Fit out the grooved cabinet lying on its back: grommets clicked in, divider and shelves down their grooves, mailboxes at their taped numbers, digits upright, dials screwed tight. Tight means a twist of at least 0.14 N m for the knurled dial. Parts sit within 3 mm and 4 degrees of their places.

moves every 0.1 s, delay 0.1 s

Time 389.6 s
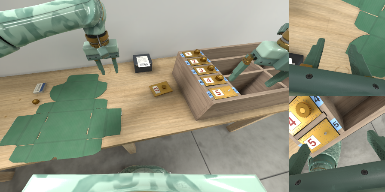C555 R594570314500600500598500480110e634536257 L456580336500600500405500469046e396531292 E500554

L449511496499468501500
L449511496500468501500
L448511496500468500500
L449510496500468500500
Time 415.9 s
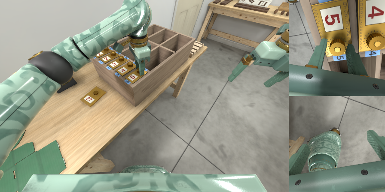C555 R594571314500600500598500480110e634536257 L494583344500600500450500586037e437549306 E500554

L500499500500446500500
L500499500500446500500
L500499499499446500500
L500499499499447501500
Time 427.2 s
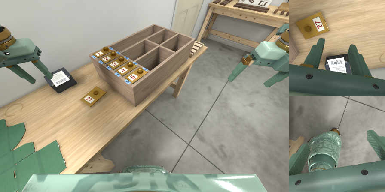C555 R594571314500600500598500480110e634536257 L406570316501600500408501460046e368531257 E500554

hold
hold
hold
hold
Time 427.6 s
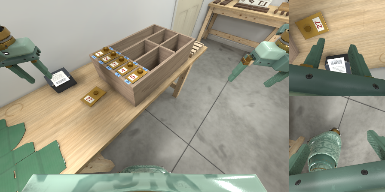C555 R594571314500600500598500480110e634536257 L406570316500600500408500460046e368531257 E500554

hold
hold
hold
hold
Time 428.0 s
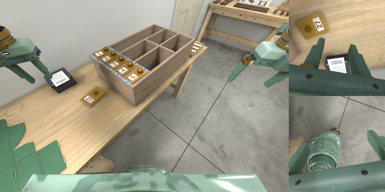C555 R594571314500600500598500480110e634536257 L406570316500600500408500460046e368531257 E500554

done
